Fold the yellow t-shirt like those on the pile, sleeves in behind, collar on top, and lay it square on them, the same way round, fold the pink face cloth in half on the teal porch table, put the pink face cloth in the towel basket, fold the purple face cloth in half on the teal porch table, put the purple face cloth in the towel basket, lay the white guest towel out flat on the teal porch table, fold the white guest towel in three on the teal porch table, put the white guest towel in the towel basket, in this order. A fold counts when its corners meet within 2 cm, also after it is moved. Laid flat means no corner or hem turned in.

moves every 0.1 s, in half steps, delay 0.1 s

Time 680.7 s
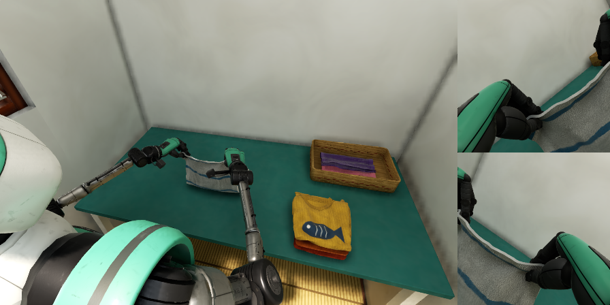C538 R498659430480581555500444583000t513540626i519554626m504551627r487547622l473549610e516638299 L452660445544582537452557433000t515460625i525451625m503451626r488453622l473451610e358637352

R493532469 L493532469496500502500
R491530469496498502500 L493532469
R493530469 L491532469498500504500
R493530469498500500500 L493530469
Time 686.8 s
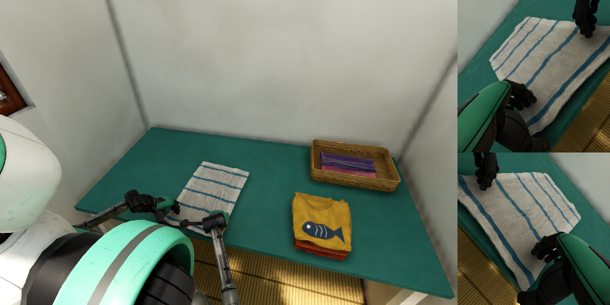C538 R486702378501600497500503600071t515504625i521590625m504590626r487590622l473590609e505648273 L435702395498600497441497419071t514496625i521410626m504410625r487410622l473410609e353648327

hold
Ll499498499
R500504500 L500504500
R500506500 L500508500
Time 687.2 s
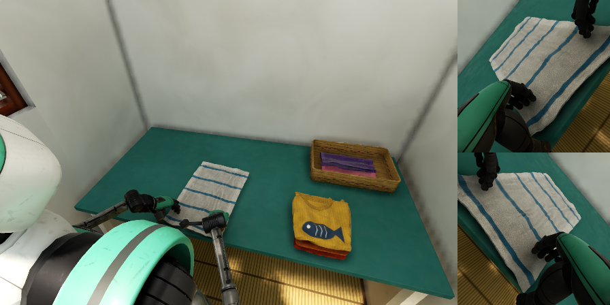C538 R486702378501600497500503600072t515504625i521590625m504590626r487590622l472592608e505648273 L435702395498600497441497419072t514496625i521410626m504410625r487410622l472409608e353648327

R500508500 L500510500l500499500
R500506500 L500510500
R500504500
hold
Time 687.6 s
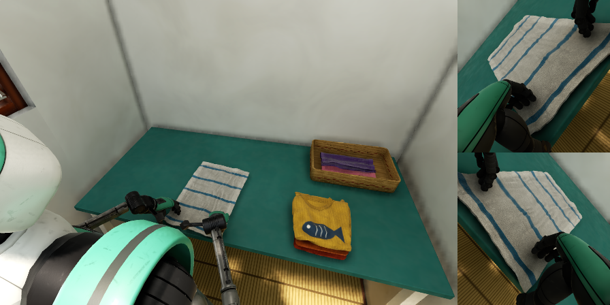C538 R486704378500600497500503600072t515504625i521590625m504590626r487590622l472592608e505648273 L436704395498600497441496419072t514497625i521410626m504410625r487410622l472408608e353648327

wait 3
R500502498 L500502500
hold
R500502500 L500502498
R500502500
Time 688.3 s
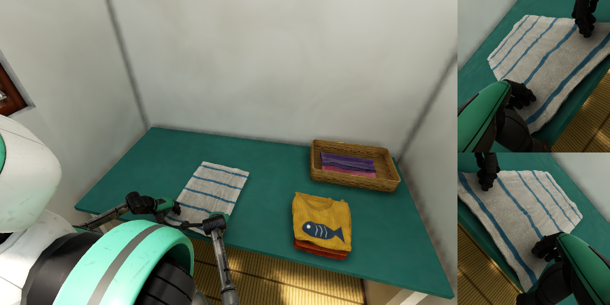C538 R486704378500600497500503600072t515504625i521590625m504590626r487590622l472592608e505648273 L436705395498600497441497419072t514497625i521410626m504410625r487410622l472408608e353648327

R500502500 L500502500
R500502500
R500502500 L500502500
R500502502 L500502500
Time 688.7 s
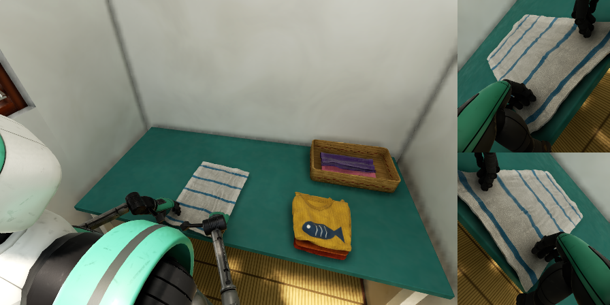C538 R486705378500600497500503600072t515504625i521590625m504590626r487590622l472592608e505648273 L436705395498600497441497419072t514497625i521410626m504410625r487410622l472408608e353648327

R501502506 L500502502
R503502510 L501502506
R503502512 L501502506
R503502512 L501502506
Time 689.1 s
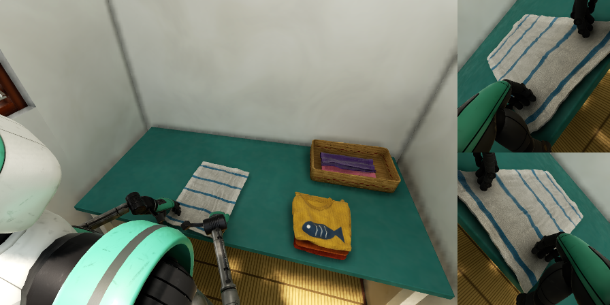C538 R486705380501600497500503600072t515504625i521590625m504590626r487590622l472592608e505648275 L436706395498600497441497419071t514497625i521410626m504410625r487410622l472408608e354648327

R505502512 L501502506
R505502512 L501502506
R505504511 L501500506
R503504510 L501500506m500498500
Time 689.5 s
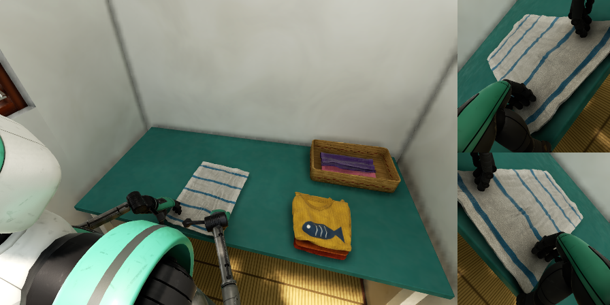C538 R487706382500600497500503600071t515504625i521590625m504589625r487590622l472592608e504648277 L436706396498600497441497419071t514497625i521410626m504411625r487410622l472408608e354648328

R503502510m500501500 L501502506
R505502512m500502500 L501502506
R505502512498500500500 L501502506
R505502512 L501502506
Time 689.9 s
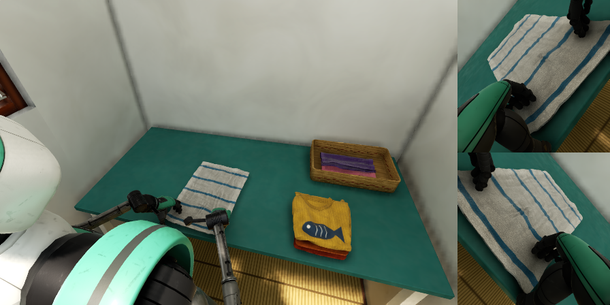C538 R488706385500600497500503600071t515504625i521590625m504589625r487590622l472592608e504648279 L436706397498600497441497419072t514497625i521410626m504410625r487410622l472408608e355648329

R503502510m500502500 L503502506
R503502508
Rm500502500
Rm500502500
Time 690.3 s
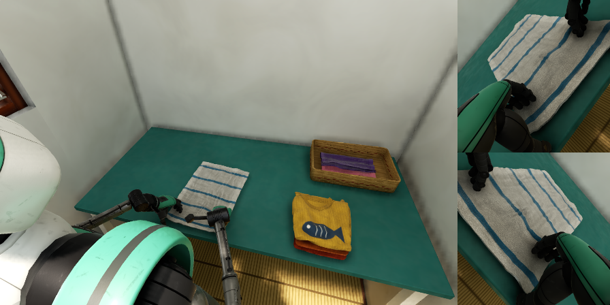C538 R488706386501600497500503600072t515504625i521590625m504590625r487590622l472592608e504648281 L437706398498600497441497419072t514497625i521410625m504410625r487410622l472408608e355648329

Li499499499
hold
R500498502t500499500m500502501r500501500 L500496502t501501500m500498501r500499500
R500490502 L500488502i500499500m500498500
R502478504i500501500 L502476504
R503466506 L503466506i501500501
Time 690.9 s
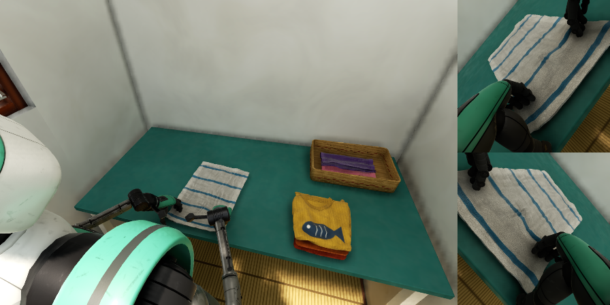C538 R488705387501600496500504600074t515503625i521590625m504592626r487591622l472592608e505648281 L437704399498600497441497419074t515497625i520409625m504408625r487409622l472408608e355648330

R507462515502500500500m500499500 L507462517502500500500m500501500
R511464531504500500500 L513466533502500498500
R516472544504500500500 L518472546502500498500
R518480548 L521478554502500498500
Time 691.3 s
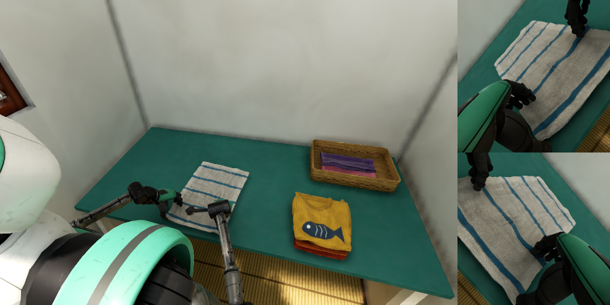C538 R490697391500600498500502600074t515503625i521591625m504592626r487591622l472592608e506647286 L439697404499600498441498419073t515497625i521409626m504409625r487409622l472408608e358647335

R520484548502500500500 L523484554
R520488548504500500500 L523488554502500498500
R520490546 L521492554
R520492546 L521494554504500498500
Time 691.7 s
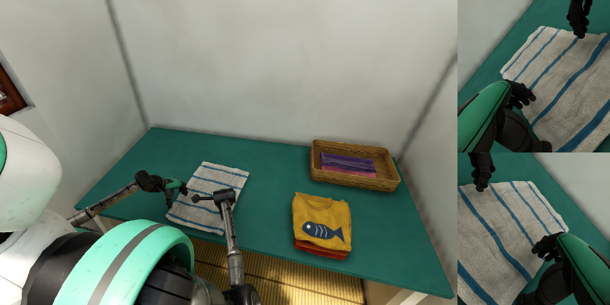C538 R495694403500600500500500600074t515503625i521591625m504592626r487591622l472592608e506645295 L444694417500600500441499419073t515497625i521409626m504409625r487409622l472408608e365644343

R520494546504502500500 L523494554
R520496544 L523496554502498498500
R520498542 L523498554
R520496542502500498500 L523498554502500498500e532468543
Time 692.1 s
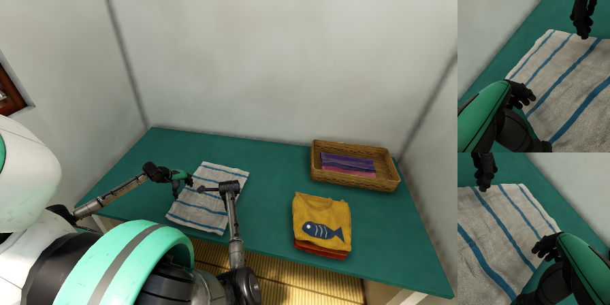C538 R498693412500600501500499600074t515503625i521591625m504592626r487591622l472592608e505641304 L448693428500600501441501419073t515497625i521409626m504409625r487409622l472408608e374640350

R516498540 L522496550e526464545
R515498535502500500500 L516496546502500498500e527470535
R512498527502500500500 L515498533502500498500
R510498521 L512500525
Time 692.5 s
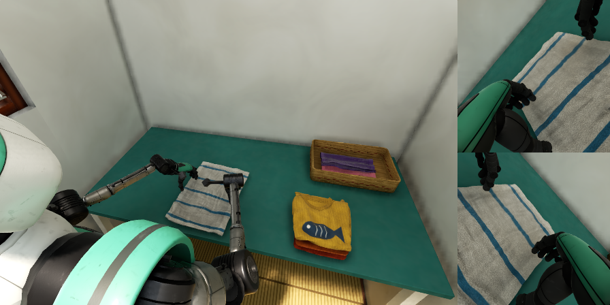C538 R502693420500600502500498600074t515503625i521591625m504592626r487591622l472592608e504638311 L452693438501600502441502419073t515497625i521409626m504409625r487409622l472408608e380634358

R507498513 L507498515
hold
L500500500
hold
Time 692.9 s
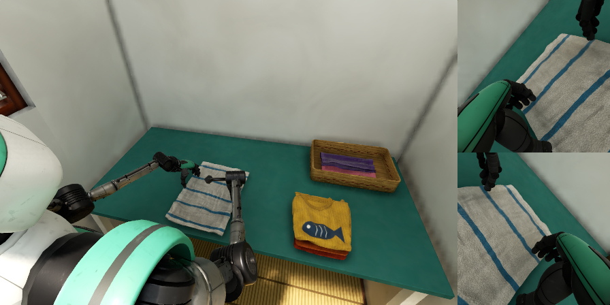C538 R503693423500600503500497600074t515503625i521591625m504592626r487591622l472592608e504637313 L454693441502600502441503419073t515497625i521409626m504409625r487409622l472408608e382632359

hold
L500498500
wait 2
Re504512496 Le496512502
R500498500 L500498500
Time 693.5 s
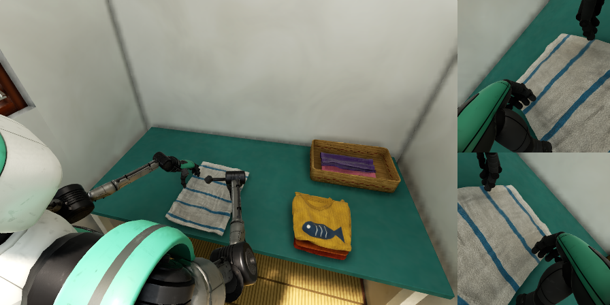C538 R503693422500600503500497600074t515503625i521591625m504592626r487591622l472592608e504637313 L454692441502600502441503419073t515497625i521409626m504409625r487409622l472408608e382633359

Re506522497 Le492522503
Re508522497 Le492522503
Re508528497 Le492528503
Re508526499 Le491526505
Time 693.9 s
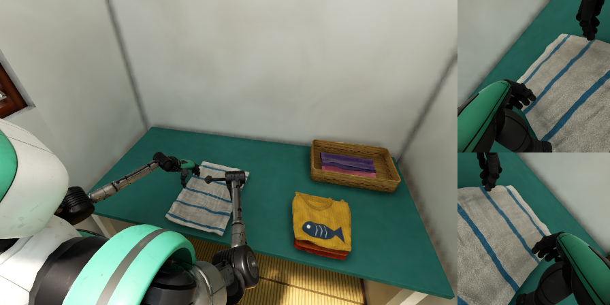C538 R503693422500600503500497600074t515503625i521591625m504592626r487591622l472592608e505642312 L454693441502600502441503419073t515497625i521409626m504409625r487409622l472408608e380638360

R500496500e508528499 Le491528505
Re508532499 L500496500e491532505
Re508534501 Le491534507
Re510536501 Le491536507
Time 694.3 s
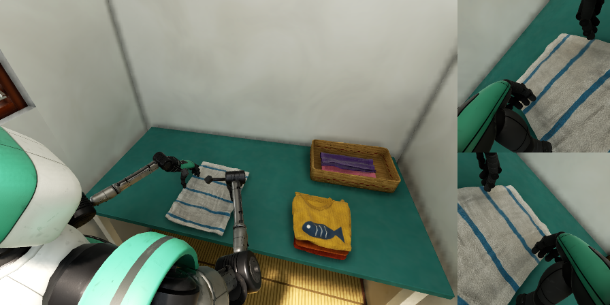C538 R503693423500600503500497600074t515503625i521591625m504592626r487591622l472592608e507649313 L454692441502600502441503419073t515497625i521409626m504409625r487409622l472408608e378645361

Re510536503 Le493536509
Re510538503 Le493538509
R498496500e510540505 Le493540511
Re511542507 L500498500500500500500e495540514
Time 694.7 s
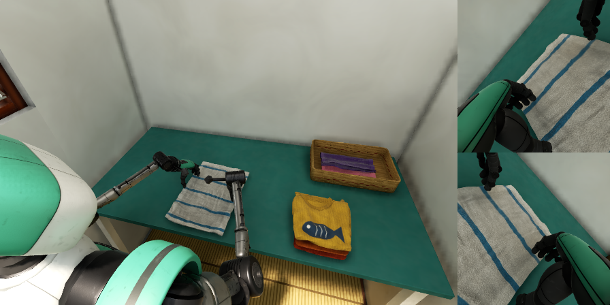C538 R503693422500600503500497600074t515503625i521591625m504592626r487591622l472592608e509657313 L454692441502600502441503419073t515497625i521409626m504409625r487409622l472408608e377653363

Re511540507 Le495540514
Re511540509 Le497538514
Re511540509 Le499538514
Re511540511 Le499538516
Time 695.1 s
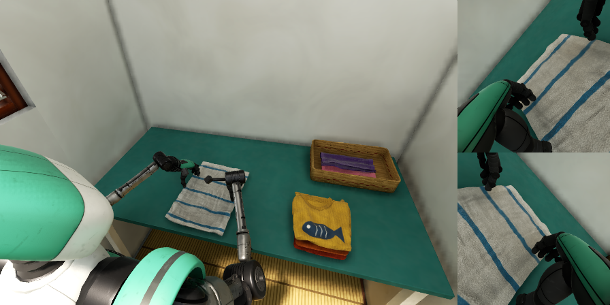C538 R503692423500600503501497600074t515503625i521591625m504592626r487591622l472592608e511666315 L454692441502600503441503419073t515497625i521409626m504409625r487409622l472408608e376662366

Re511540513 Le501538516
Re509540513 L500498500e501538516
R500498500e509538515 Le500538518
Re511538515 L500498500e502538518
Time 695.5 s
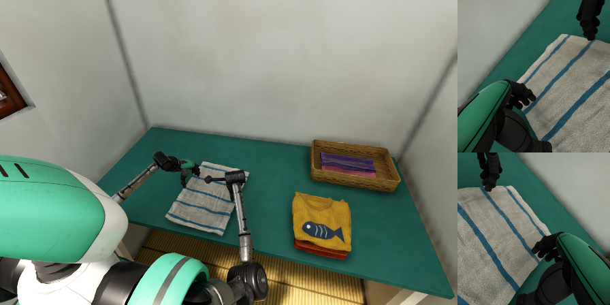C538 R503692423500600503501497600074t515503625i521591625m504592626r487591622l472592608e513674318 L454692441502600503441503419073t515497625i521409626m504409625r487409622l472408608e376670369

Re511538517 Le504538518
Re511538517 Le504538520
Re510538519 Le504538520
R500500498e508540521 Le506538523
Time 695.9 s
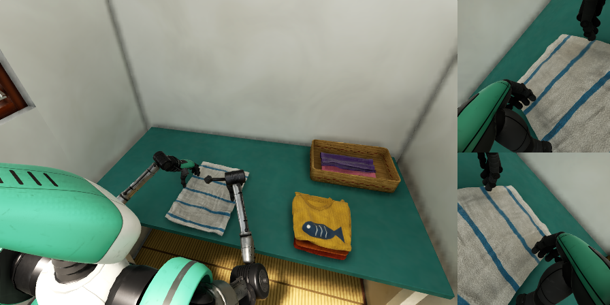C538 R503692422500600503501497600074t515503625i521591625m504592626r487591622l472592608e516683322 L454692441502600503441503419073t515497625i521409626m504409625r487409622l472408608e376678373

Re508540523 Le506538523
Re510538525 Le508538523
Re510536527 Le510538525
R500500500e510538527 Le510538525
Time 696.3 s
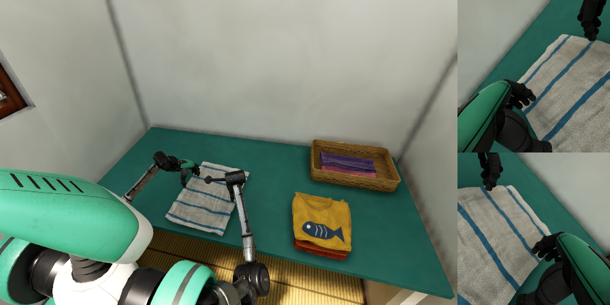C538 R503692422500600503501497600074t515503625i521591625m504592626r487591622l472592608e517691327 L454692441502600503441503419073t515497625i521409626m504409625r487409622l472408608e378687379

Re507538529 Le512538525
Re507536531 L500500500e512536527
R500500500e507532529 Le512532525
Re506526525 Le510526521
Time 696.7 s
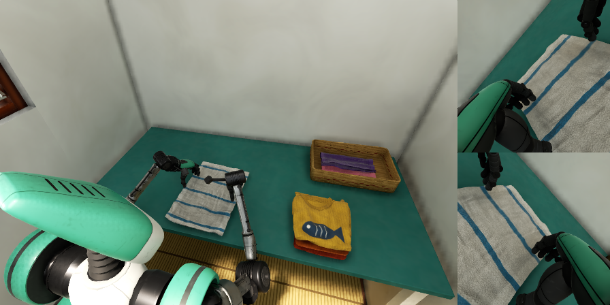C538 R503692422500600503501497600074t515503625i521591625m504592626r487591622l472592608e519699334 L454692441501600503441503419073t515497625i521409626m504409625r487409622l472408608e380694384

R500500500e504522520 L500500498e509522517
Re505520516 L500502498e507520515
Re505518516 Le507518513
R500504500
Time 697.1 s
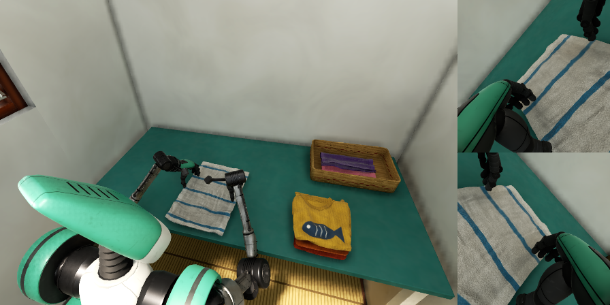C538 R503692422500600503501497600074t515503625i521591625m504592626r487591622l472592608e520703338 L454692441502600503441503419073t515497625i521409626m504409625r487409622l472408608e382699388

Re501512510 L500502500e505512509
Le505512509
L500508500
hold
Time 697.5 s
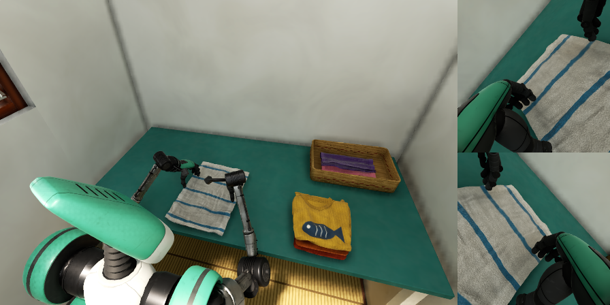C538 R503693422500600503501497600074t515503625i521591625m504592626r487591622l472592608e520705340 L454693441501600503441503419073t515497625i521409626m504409625r487409622l472408608e383701389

L500500498
hold
hold
hold
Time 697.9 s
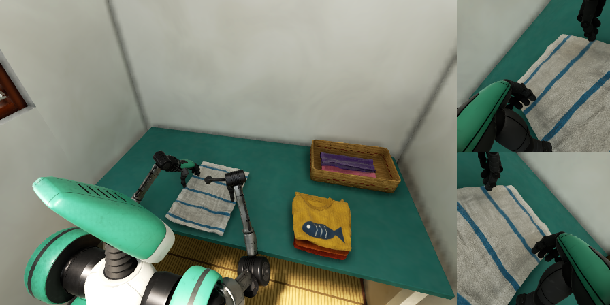C538 R503692422500600503501497600074t515503625i521591625m504592626r487591622l472592608e520705340 L454692441501600503441503419073t515497625i521409626m504409625r487409622l472408608e383700389

hold
R501502506 L501504506
R505504512 L505506514
R510508521498500500500 L508508523498500502500
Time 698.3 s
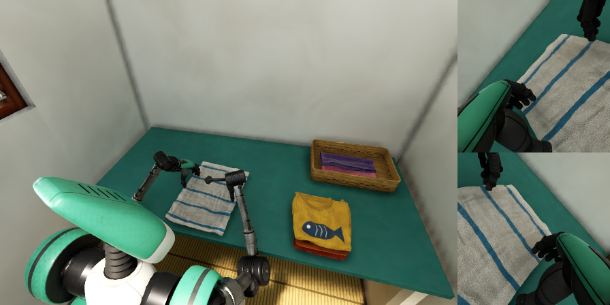C538 R503693423500600503500497600074t515503625i521591625m504592626r487591622l472592608e520704340 L454693442501600503441503419073t515497625i521409626m504409625r487409622l472408608e383700389

R514510525 L512508527
R515510532496498500500 L513510535498500502500
R517512538 L514512541496500502500
R518514540496500500500 L516514544496500502500e511476515
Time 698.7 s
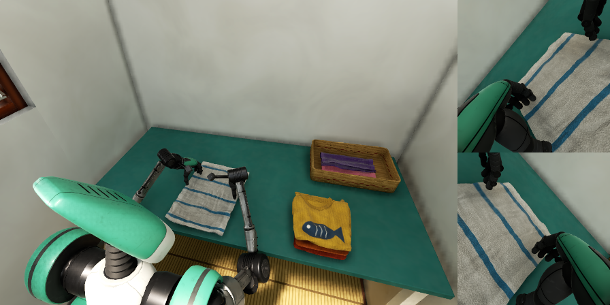C538 R506695429500600500500500600074t515503625i521591625m504592626r487591622l472592608e520701343 L456695449500600500441500419073t515497625i521409626m504409625r487409622l472408608e387697391

R518514540496500500500 L516516542498500502500e504470518
R516514540496500500500 L516516542498498502500e507470517
R515516537496500500500 L516516542498500502500e511468513
R517518538 L516518542e509470513
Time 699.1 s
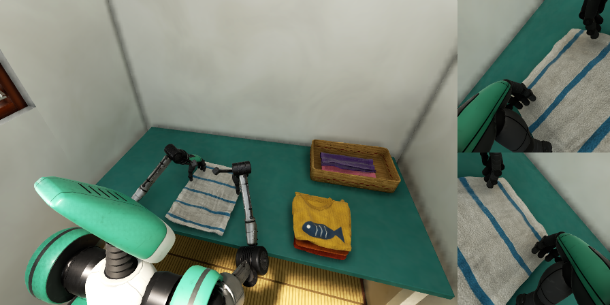C538 R509698438500600497499503600074t515503625i521591625m504592626r487591622l472592608e519697348 L460698458498600497441497419073t515497625i521409626m504409625r487409622l472408608e389690395

R517518538 L514518539e511476509
R513520531 L511520533e514486503
R510516525 L512518527e516490501
R506514519 L508514519
